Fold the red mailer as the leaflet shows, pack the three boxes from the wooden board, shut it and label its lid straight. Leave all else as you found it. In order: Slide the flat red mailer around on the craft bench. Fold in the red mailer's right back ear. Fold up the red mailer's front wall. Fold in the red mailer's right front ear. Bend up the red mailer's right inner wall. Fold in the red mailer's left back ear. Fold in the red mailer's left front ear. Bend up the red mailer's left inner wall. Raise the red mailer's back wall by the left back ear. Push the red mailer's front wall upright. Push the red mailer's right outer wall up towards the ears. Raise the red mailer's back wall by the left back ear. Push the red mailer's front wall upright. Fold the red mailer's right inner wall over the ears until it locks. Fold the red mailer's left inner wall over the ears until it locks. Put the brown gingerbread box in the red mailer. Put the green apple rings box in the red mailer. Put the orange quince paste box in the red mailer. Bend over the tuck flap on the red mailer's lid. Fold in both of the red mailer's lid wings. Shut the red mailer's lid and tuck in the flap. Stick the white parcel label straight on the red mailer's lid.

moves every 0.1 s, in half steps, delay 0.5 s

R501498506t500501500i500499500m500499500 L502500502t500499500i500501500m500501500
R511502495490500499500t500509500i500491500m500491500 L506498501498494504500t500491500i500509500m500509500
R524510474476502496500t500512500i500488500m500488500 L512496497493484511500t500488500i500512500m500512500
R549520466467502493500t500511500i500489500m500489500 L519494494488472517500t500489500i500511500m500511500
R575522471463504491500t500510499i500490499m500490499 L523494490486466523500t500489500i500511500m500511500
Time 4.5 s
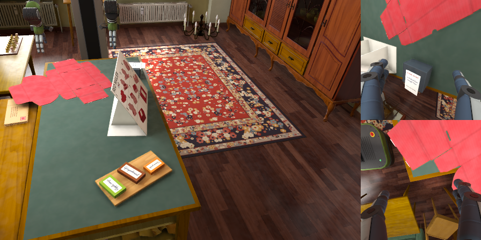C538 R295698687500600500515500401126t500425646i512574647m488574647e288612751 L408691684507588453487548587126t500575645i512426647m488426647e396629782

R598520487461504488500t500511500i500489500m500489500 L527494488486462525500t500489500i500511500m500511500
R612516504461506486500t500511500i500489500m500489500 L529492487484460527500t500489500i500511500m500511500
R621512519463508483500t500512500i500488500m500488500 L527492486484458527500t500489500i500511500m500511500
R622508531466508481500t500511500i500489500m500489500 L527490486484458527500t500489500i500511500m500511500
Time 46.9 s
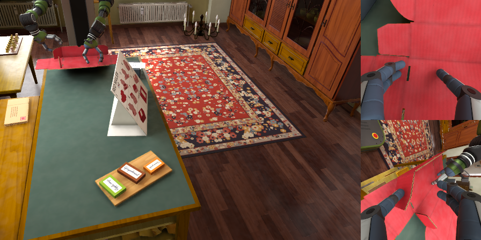C538 R310710711580559510559419498066t500458645i512541647m488541647e267657790 L368728702521581445404507474067t500540645i512461647m488452646e373657820

R530524547
hold
R507506511
hold
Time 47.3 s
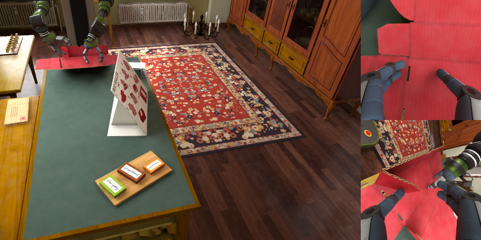C538 R324713714580559510559420499066t500458645i512541647m488541647e268657791 L368728702521581446404507474067t500540645i512461647m488452646e373657820

Rt500501500
hold
hold
R484488472
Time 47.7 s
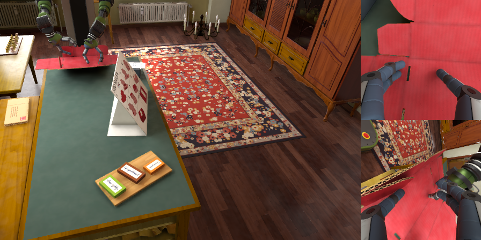C538 R328716720580559510559420499066t500458645i512541647m488541647e267657795 L368728702521581445404507474067t500541645i512461647m488452646e373657820

R465476449
R430466435t500499500
R401468441
R381486461500500496500
R373506482499500490500
R371526508497500484500
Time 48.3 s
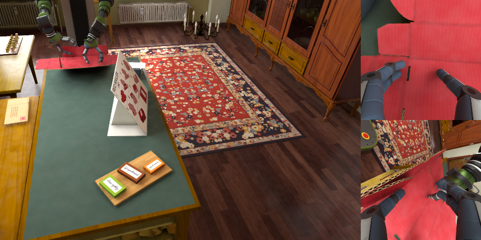C538 R327715719580559510559419499065t500459645i512541647m488541647e267657793 L368728702521581445404507474067t500541645i512461647m488452646e373657820

R369538524496500480500
R369548530496500478500
R371558526494500475500
R382568511494500477500
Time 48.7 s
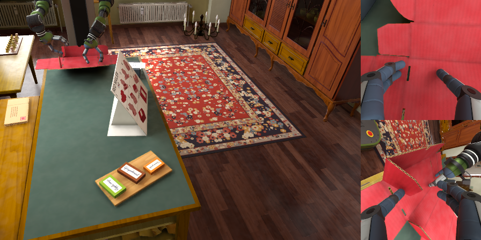C538 R314711711581558510559419499065t500458645i512541647m488541647e267657790 L368728702521581446404507474067t500541645i512461647m488452646e373657820

R400572493494500479500
R441560468495498486500
R477538448
R508504438
